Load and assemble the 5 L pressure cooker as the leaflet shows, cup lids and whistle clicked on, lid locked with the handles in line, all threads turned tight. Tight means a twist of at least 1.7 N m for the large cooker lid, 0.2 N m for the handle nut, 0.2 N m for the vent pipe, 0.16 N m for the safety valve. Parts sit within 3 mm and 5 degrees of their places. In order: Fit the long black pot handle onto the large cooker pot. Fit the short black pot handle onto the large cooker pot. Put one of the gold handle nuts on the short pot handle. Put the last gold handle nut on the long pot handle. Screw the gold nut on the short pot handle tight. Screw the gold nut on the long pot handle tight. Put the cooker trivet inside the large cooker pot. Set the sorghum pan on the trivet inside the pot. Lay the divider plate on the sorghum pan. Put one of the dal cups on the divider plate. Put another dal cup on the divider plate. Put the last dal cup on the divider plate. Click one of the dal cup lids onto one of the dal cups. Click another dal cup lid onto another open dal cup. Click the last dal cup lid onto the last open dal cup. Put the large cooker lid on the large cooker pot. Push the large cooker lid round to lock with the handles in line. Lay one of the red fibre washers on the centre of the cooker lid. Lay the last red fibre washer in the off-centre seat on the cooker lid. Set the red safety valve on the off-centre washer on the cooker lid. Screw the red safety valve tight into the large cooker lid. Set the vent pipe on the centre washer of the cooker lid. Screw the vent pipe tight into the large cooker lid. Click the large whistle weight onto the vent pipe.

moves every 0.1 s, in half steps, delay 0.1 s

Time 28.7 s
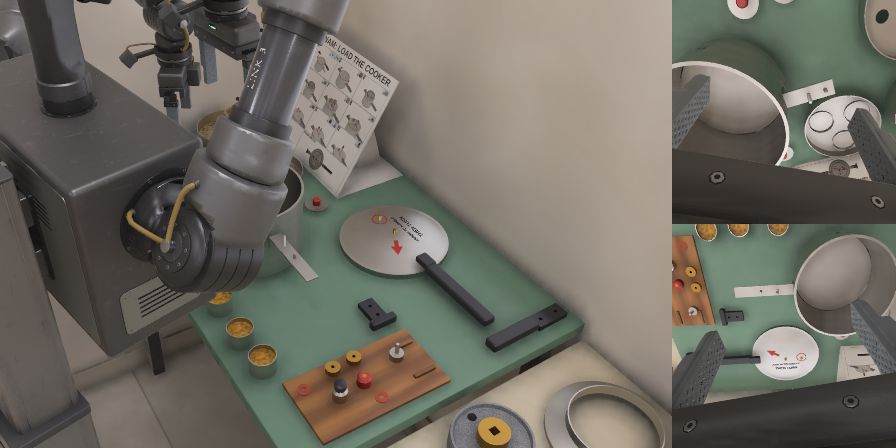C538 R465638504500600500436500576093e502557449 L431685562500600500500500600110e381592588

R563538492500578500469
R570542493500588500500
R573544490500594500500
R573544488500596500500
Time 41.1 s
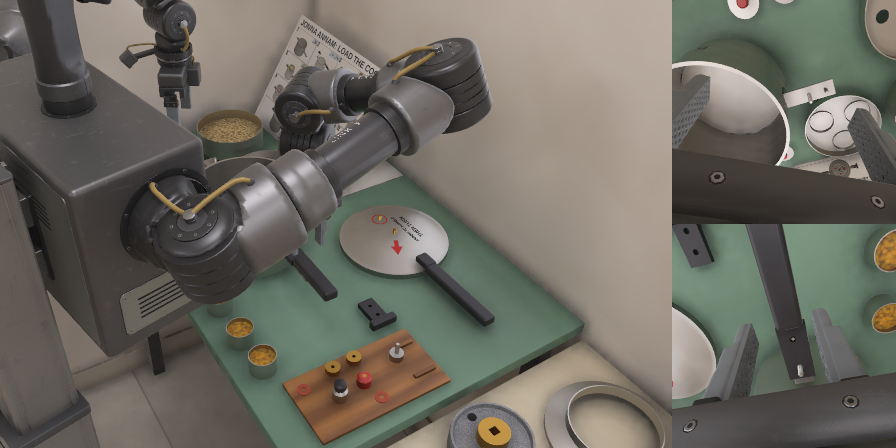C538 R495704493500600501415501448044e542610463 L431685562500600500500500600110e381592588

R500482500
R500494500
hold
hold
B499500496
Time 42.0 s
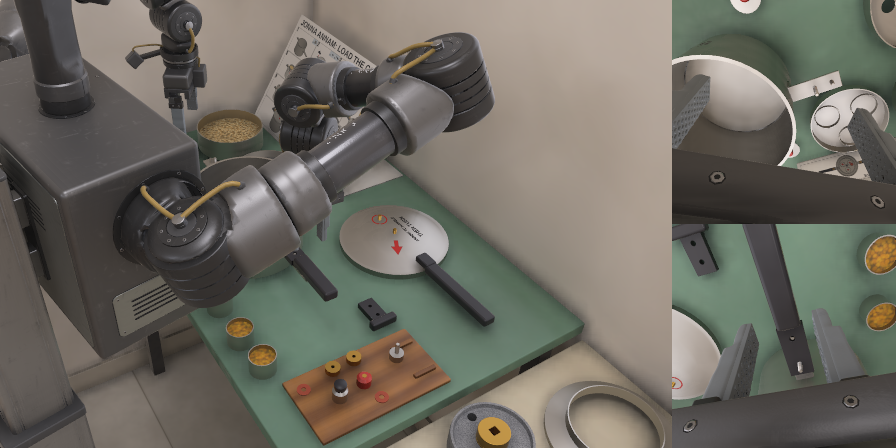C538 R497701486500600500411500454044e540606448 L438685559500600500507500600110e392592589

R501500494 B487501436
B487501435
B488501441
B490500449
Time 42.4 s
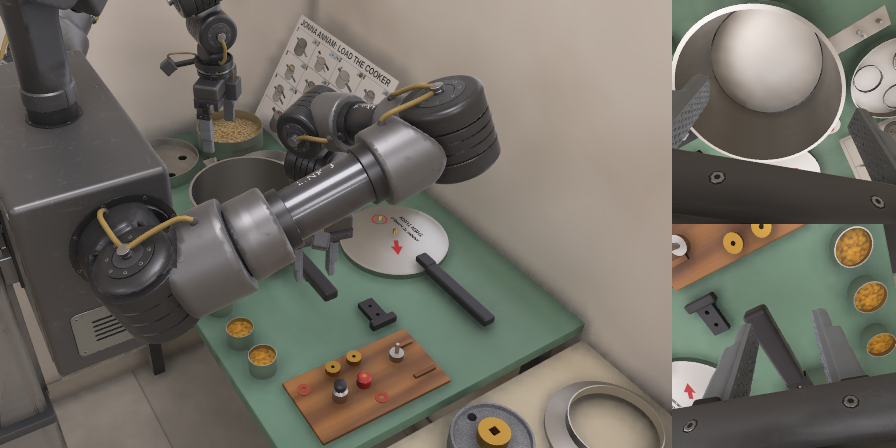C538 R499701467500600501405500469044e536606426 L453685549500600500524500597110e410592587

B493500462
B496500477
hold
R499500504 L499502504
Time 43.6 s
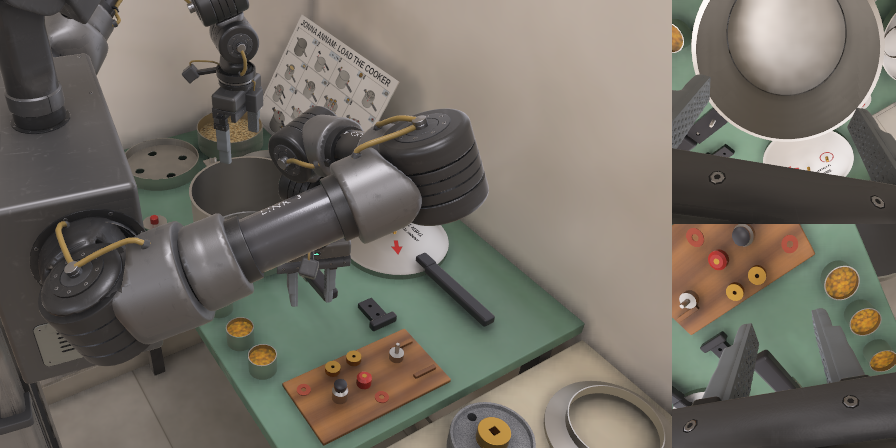C538 R498701454500600500402500481044e530606409 L462685541500600500535500594110e424592584

L513506490500520500460
L527514479500540500460
L540520471500556500460
L552526461500574500460
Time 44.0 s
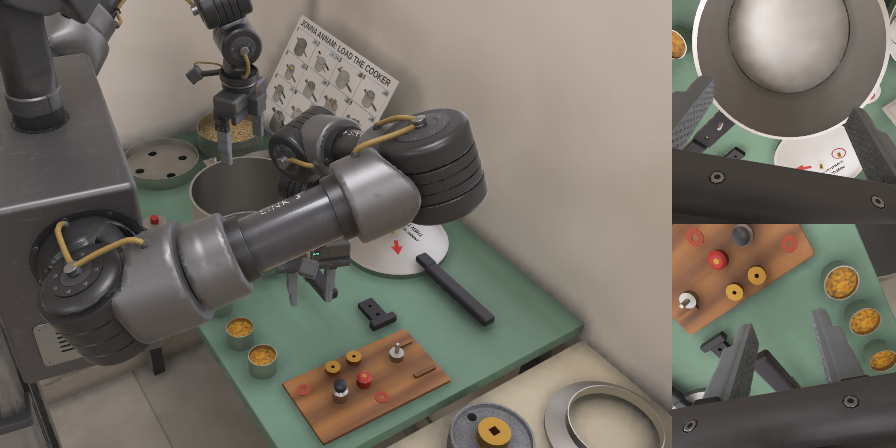C538 R498701454500600500402500481044e530606409 L464686540500600500547500588097e428593583

L560530456500586500465e577510461
L563532453500592500500e578512457
L561534453500594500500e576516455
L561534453500594498500e572520456
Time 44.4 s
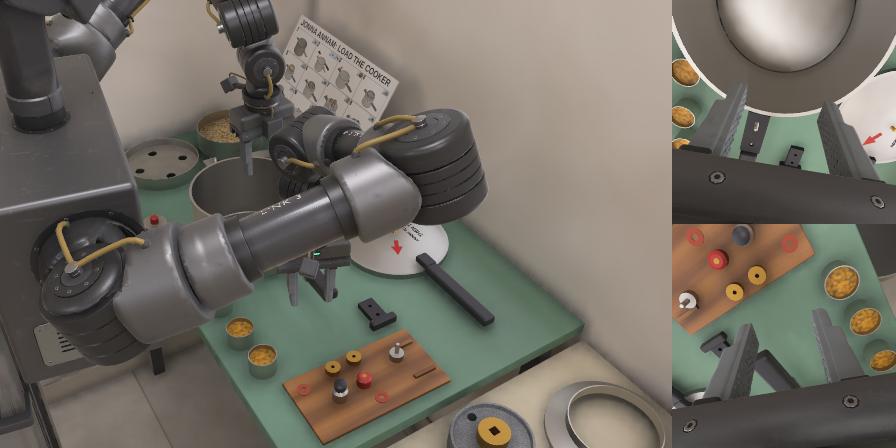C538 R498701454500600500402500481044e530606409 L475692532499600500586500551050e442595576

L562534455500594498500e567522454
L562536455500594498500e565522451
L561536453500592500500e562522447
L561536453500594500500e558522446
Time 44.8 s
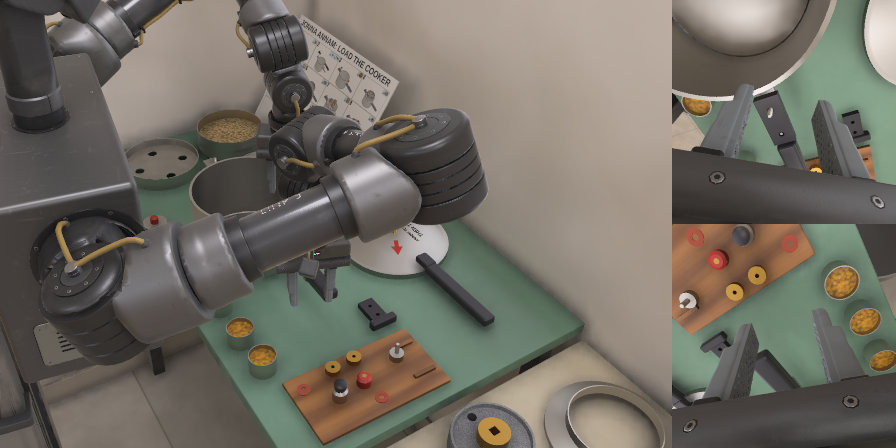C538 R498701454500600500402500481044e530606410 L489700521500600500598500482048e459601563

L561536453500594500500e556524444
L559538454500594498500e551522443
L560540456500594498500e549522439
L560540456498594498500e546522436
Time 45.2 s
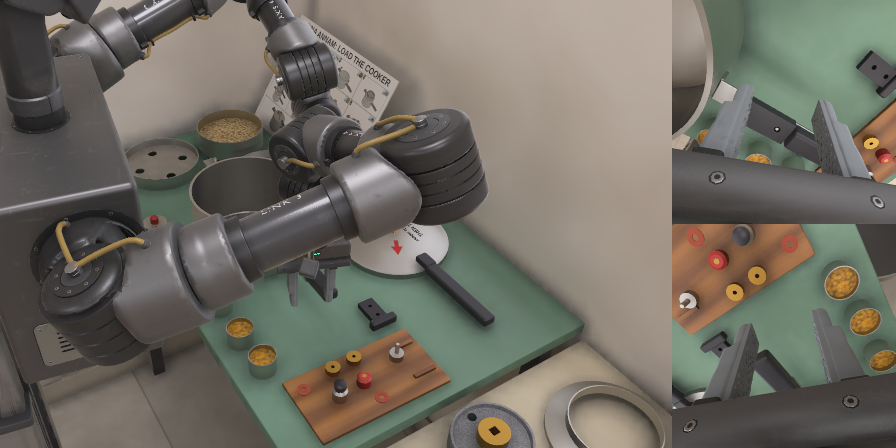C538 R498701454500600500402500481044e530606410 L499706513499600500575501433048e467604555

L560540456500594500500
L560542456500594500500
L558544456500596498500
L556546458498594498500e535544442
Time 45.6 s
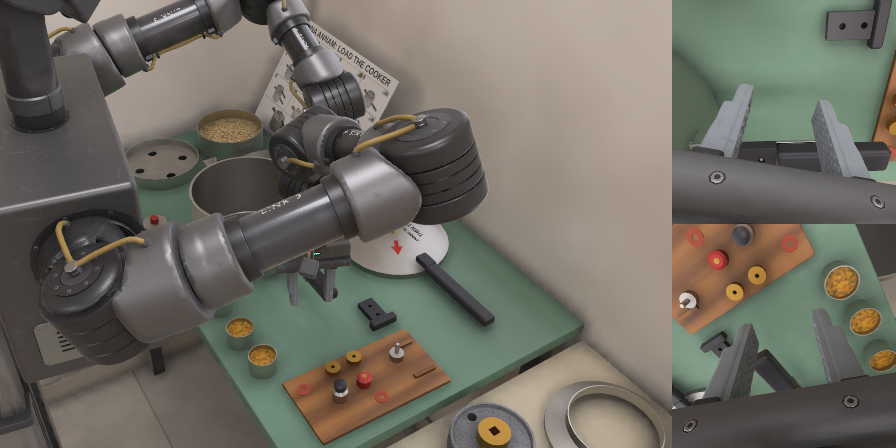C538 R498701454500600500402500481044e530606410 L512715504499600500513500401048e478610538

L556548460500596498500e532556448
L553552463500594498500e530566450
L551556463500592498500e526568451
L539556469500584500500e520570462
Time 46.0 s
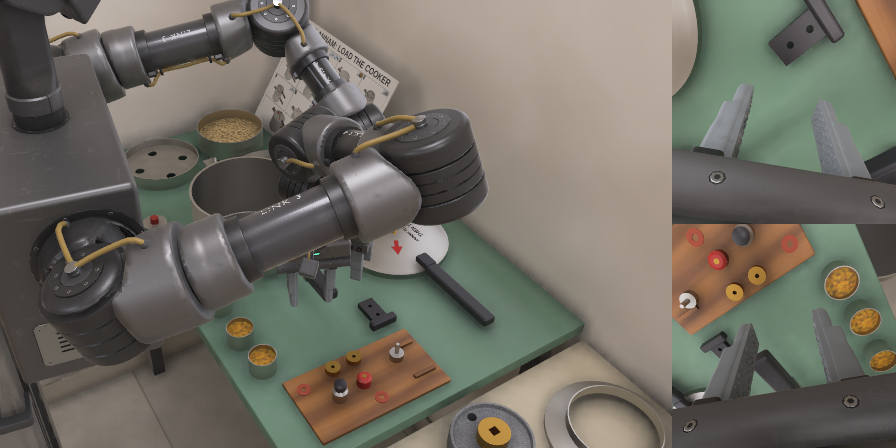C538 R498701454500600500402500481044e530606410 L523725496500600500451500413048e484622528

L529552477500572500500e514566473
L516538487500552498500e507548481
L509526494500534498500e505528491
L504512497500516498500e502514500
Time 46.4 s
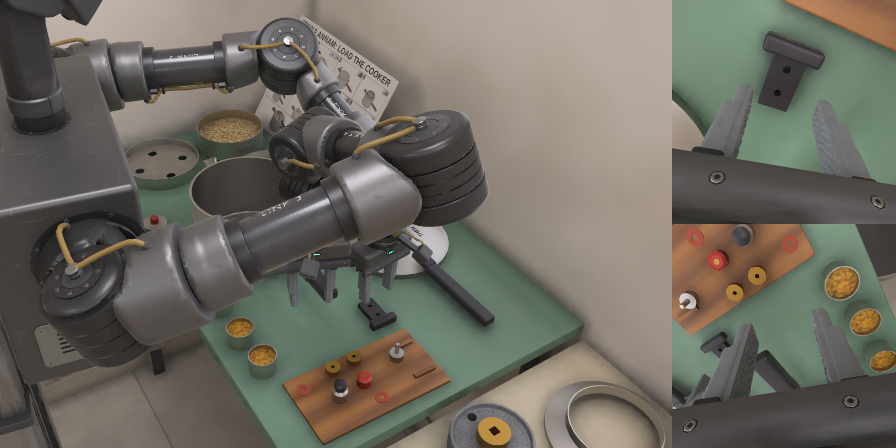C538 R498701454500600500402500481044e530606409 L528734492500600500419500442048e486632523

L500506498500506500500e500512500
Le500504500
hold
hold
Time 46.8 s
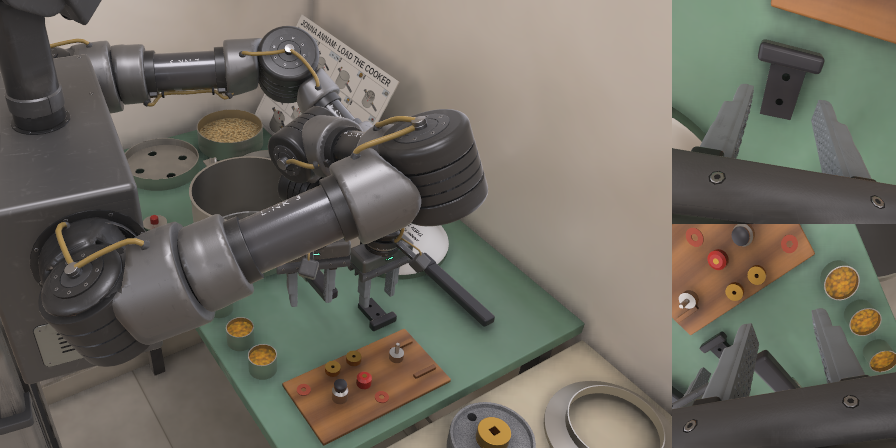C538 R498701454500600500402500481044e530606409 L528736491500600500416500446048e486634523

L498512502
L498524502500502500500
L498538502e502536500
L498544502500504498500e499544504
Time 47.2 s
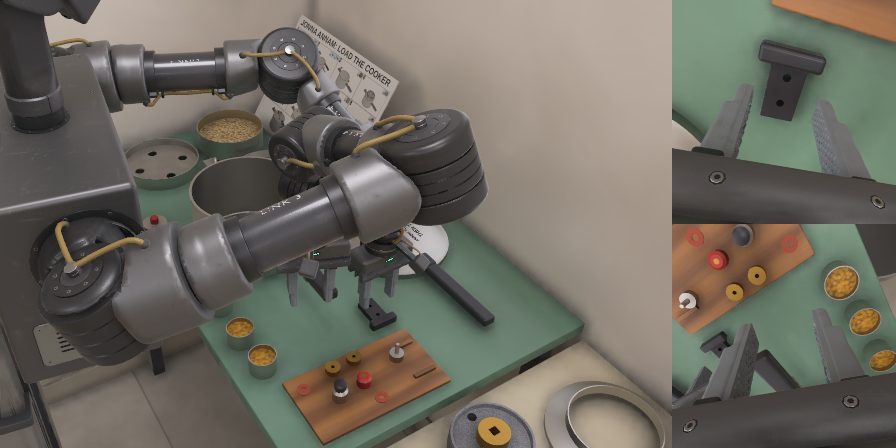C538 R498701454500600500402500481044e530606409 L528738492500600500416500446048e486635523

L498544502e499544504
L498532502e502532500
L498520500
hold
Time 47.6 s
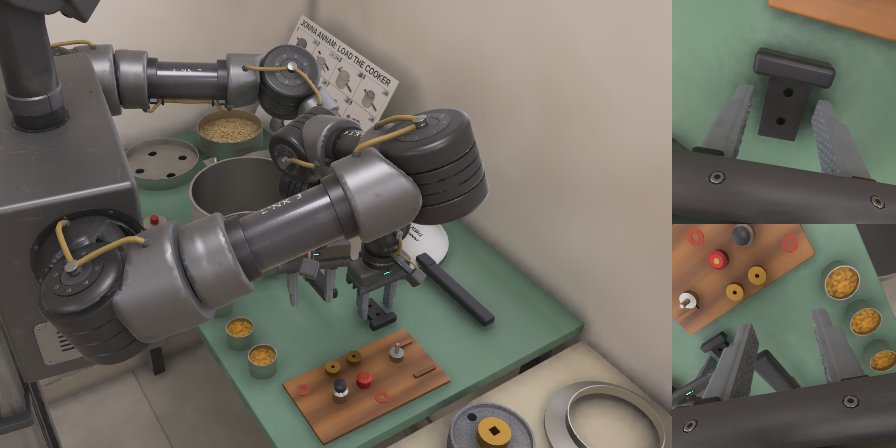C538 R498701454500600500402500481044e530606410 L528746492500600500415500447048e486643523

L500502498
L500500500500500500460
L500500500500500500460
L500500500500500500460
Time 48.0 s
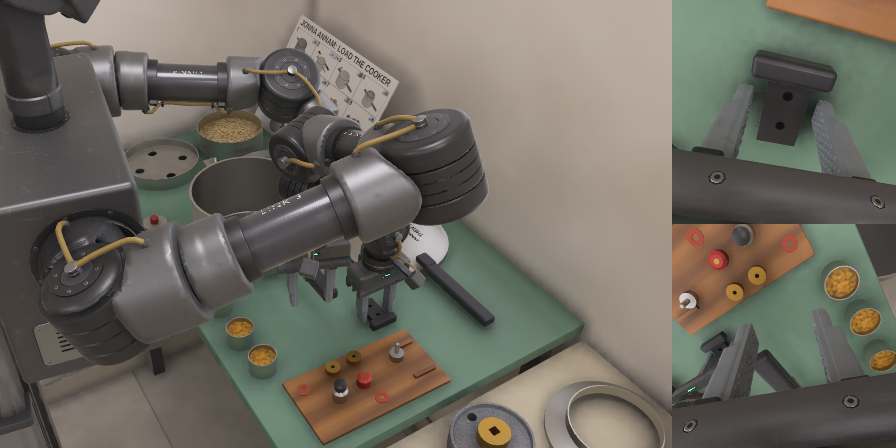C538 R498701454500600500402500481044e530606410 L528746492501600500415500447044e486643523

L500500500500500500463
hold
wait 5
L500488500500498500500
L498472500500494500500
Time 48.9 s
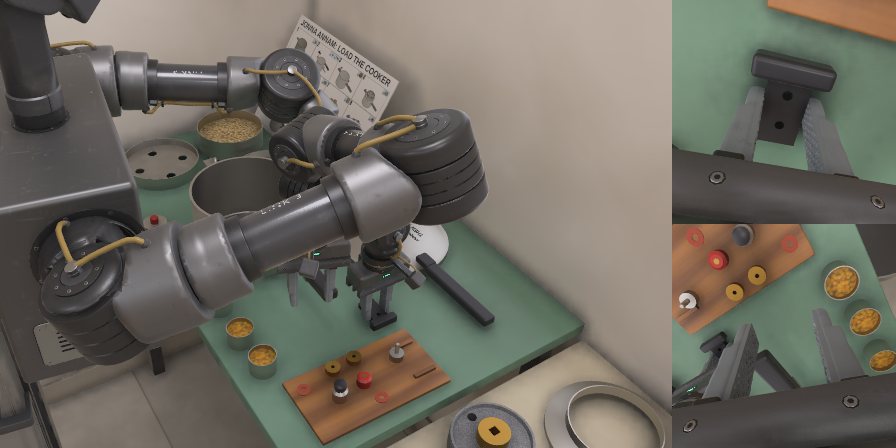C538 R498701454500600500402500481044e530606410 L528746492500600500415500447031e486643523

L497442505500478500500
L490418512500458502500
L478400528500440502500
L464396542500428502500
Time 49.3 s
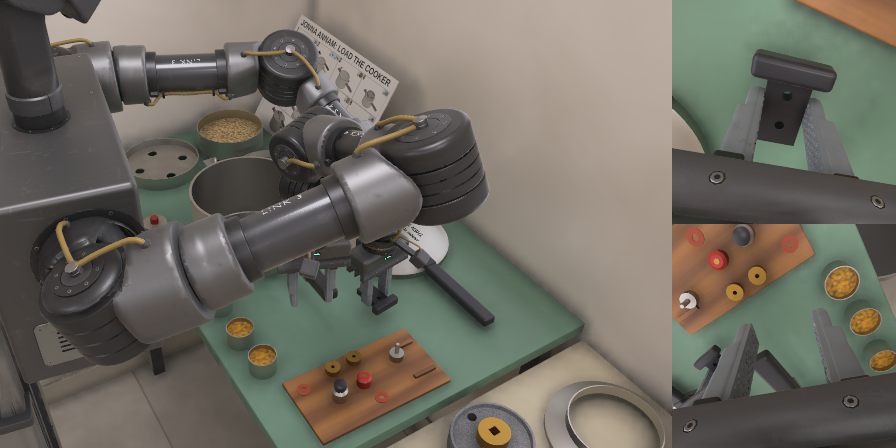C538 R498701454500600500402500481044e530606410 L527734493500600500427500432031e485637527

L453400560500422500500e466438589
L445410570500422500500e456428590
L438422577500422500500e448434592
L433430582500420502500e441432587
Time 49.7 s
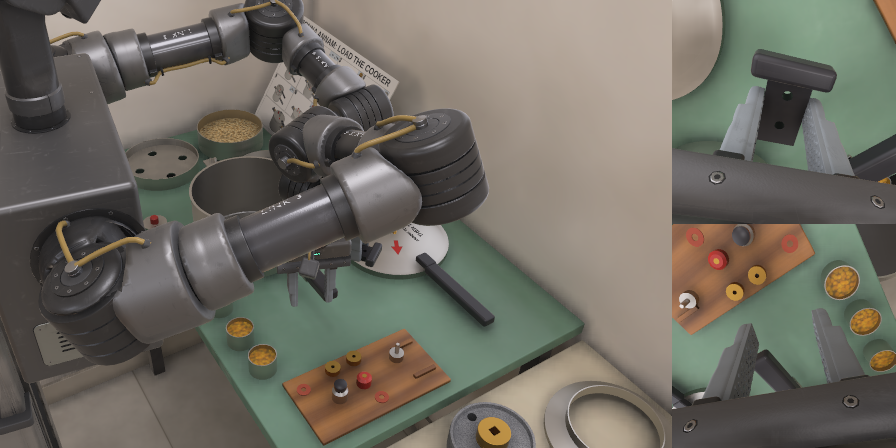C538 R498701454500600500402500481044e530606409 L516714507501600500476500403031e477621547

L427440587500420502500e433442588
L426446591500420502500e426452589
L422454594498422502500e419454584
L423458596498420502500e412456581
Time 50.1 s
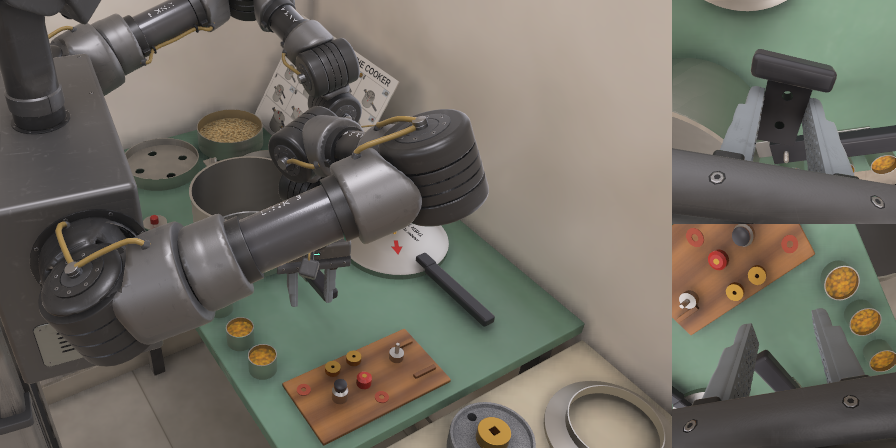C538 R498701454500600500402500481044e530606409 L503703524501600500528500404031e463611565

L421464596500420502500
L420470594500420502500
L421474596500420502500e398482570
L421480598500422502500e394478560
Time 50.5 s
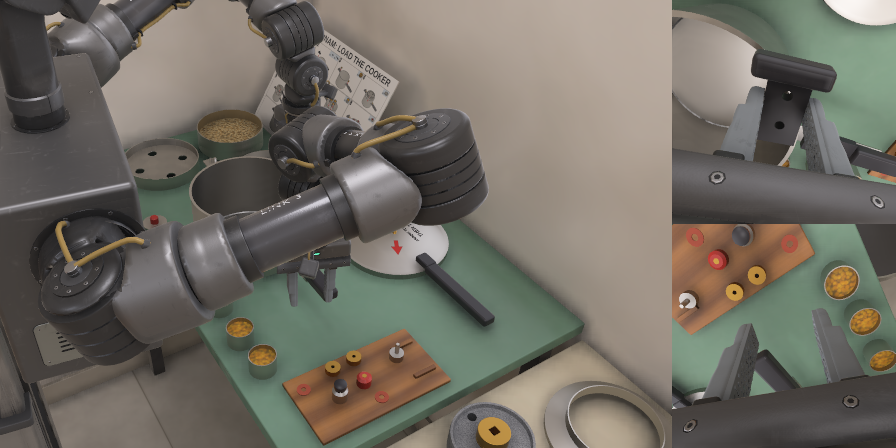C538 R498701454500600500402500481044e530606409 L488697543500600500574500432031e444606580

L421484600500422502500e392486556
L421490598502422500500e391504554
L419498599502422500500e389518551
L421508598502422500500e388528547
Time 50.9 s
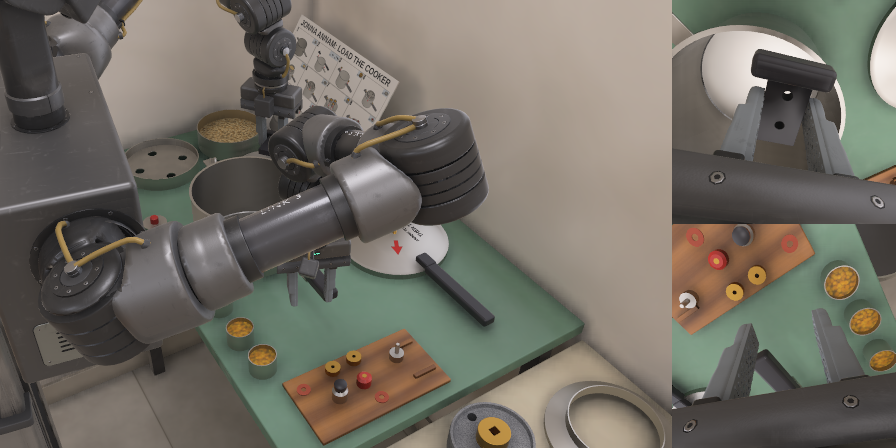C538 R498701454500600500402500481044e530606409 L474694560500600500596500472031e428605588

L423520596500422502500e397538539
L426534591500422502500e406544532
L438550577500428500500e425544523
L453558558502438500500e446544517
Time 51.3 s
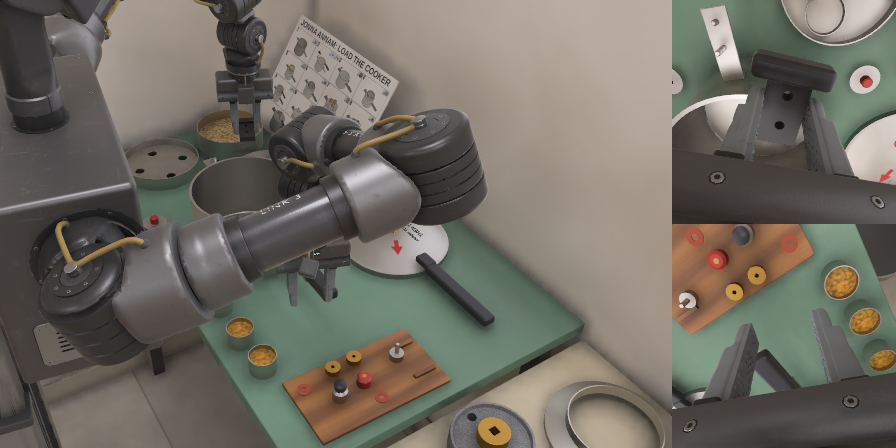C538 R498701454500600500402500481044e530606409 L458701580500600500595500530031e403614598

L471552535502454500500
L487540516502470500500
L498520502500486500500
L500508498
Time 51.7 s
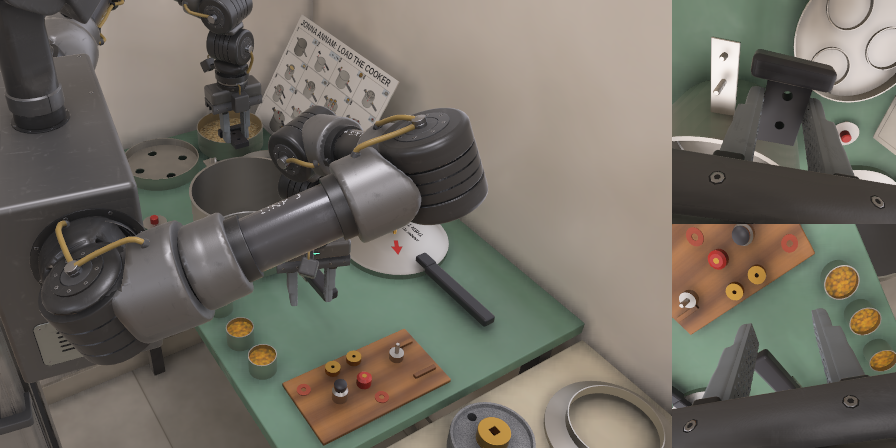C538 R498701454500600500402500481044e530606409 L455709585500600500586500551031e400619599

hold
hold
L500498500
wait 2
L502498500
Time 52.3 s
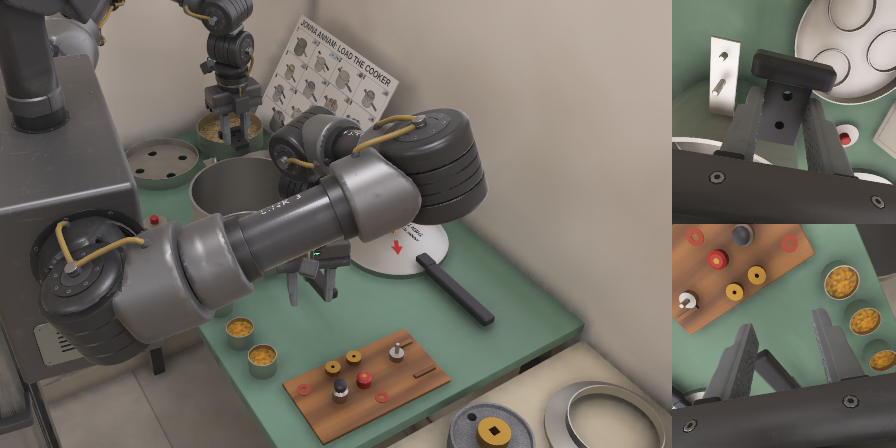C538 R498701454500600500402500481044e530606409 L455709585500600500586500552031e400620599

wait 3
L491498493500498500500
L480500487
L462500476
L450500470500498500500
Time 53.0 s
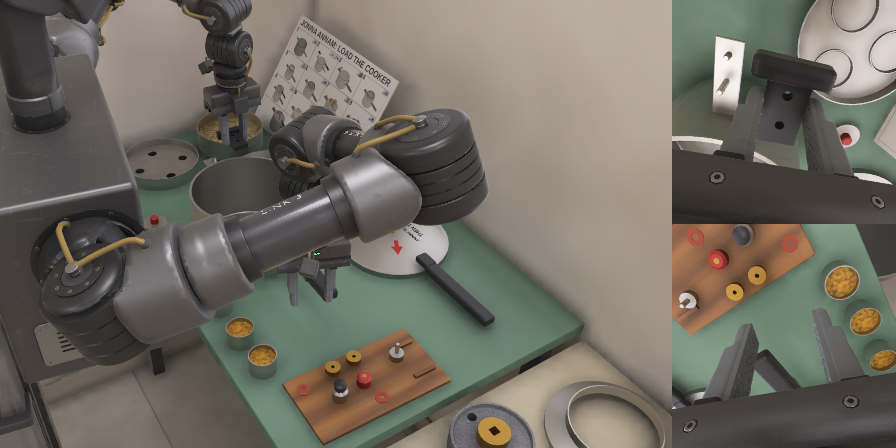C538 R498701454500600500402500481044e530606409 L452709583500600500585500552031e397621600

L448504470
L458508477500498500500
L473514484
L486516490
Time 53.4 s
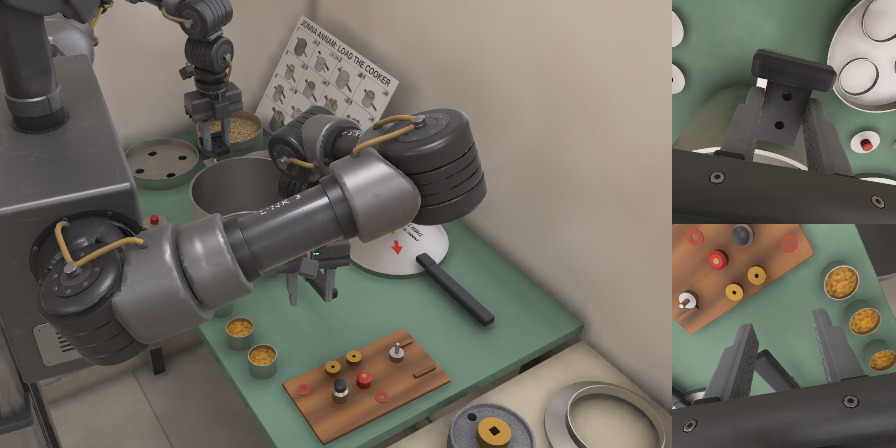C538 R497701454500600500402500481044e530606409 L443710578500600500584500554031e390623600

L495518495
L498514498
L498510500
hold
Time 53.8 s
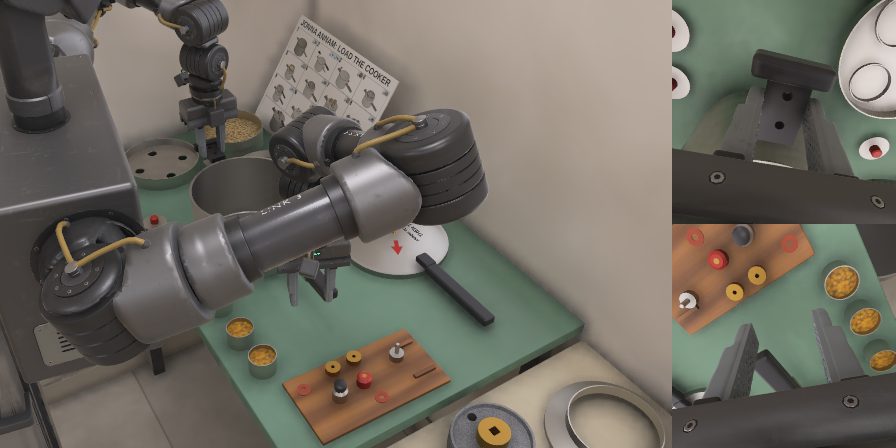C538 R498701454500600500402500481044e530606409 L442713578500600500584500553031e390625600

hold
hold
L502510500
L502520500
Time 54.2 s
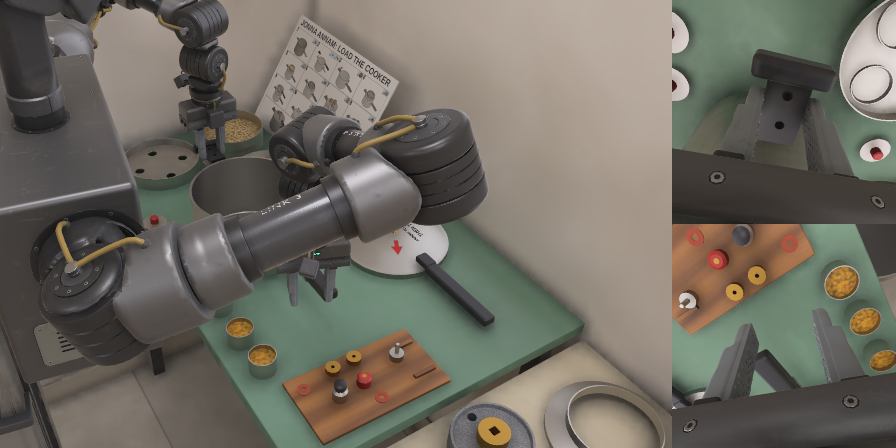C538 R498701454500600500402500481044e530606409 L442714578500600500584500554031e390625600

L500528500e510504500
L500528500
L500518500
hold
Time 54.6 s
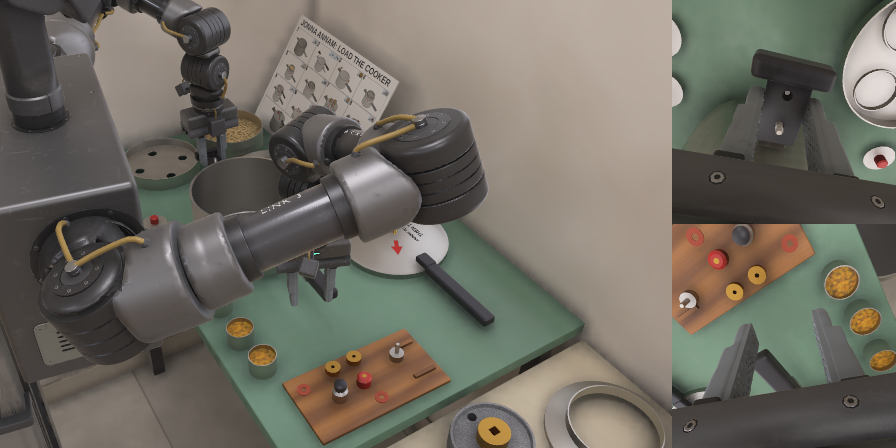C538 R498701454500600500402500481044e530606410 L442719578500600500585500553031e392626601

hold
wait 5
L500502498500500500513
hold
hold
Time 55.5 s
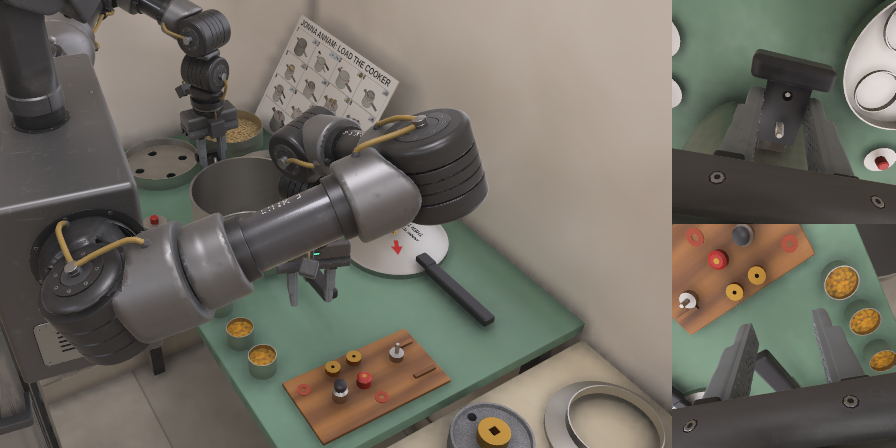C538 R498701454500600500402500481044e530606410 L442719578500600500584500554031e392626601

hold
hold
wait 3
R500488500 L500486500
R500472498 L500470500
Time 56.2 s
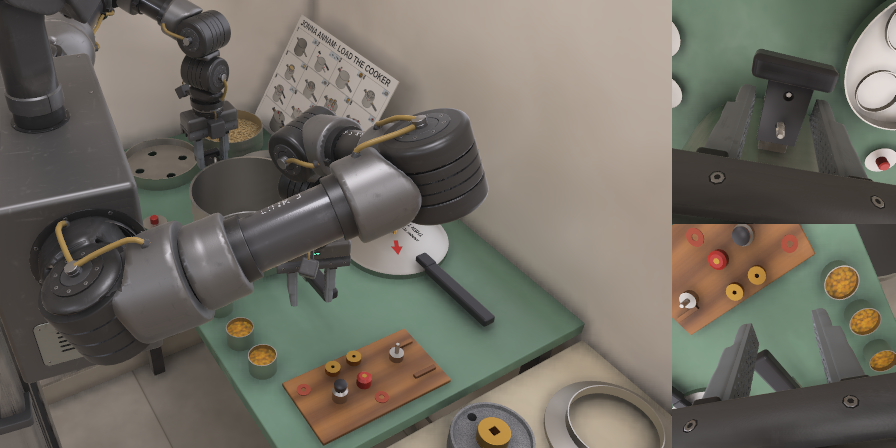C538 R498701454500600500402500481044e530606410 L442720577500600500584500553044e392626601

R500444490 L505448491500502500500
R500422474 L514430477500508500500
R500416441 L534420448500514500500
R500430413 L547426427500516500494e572434484
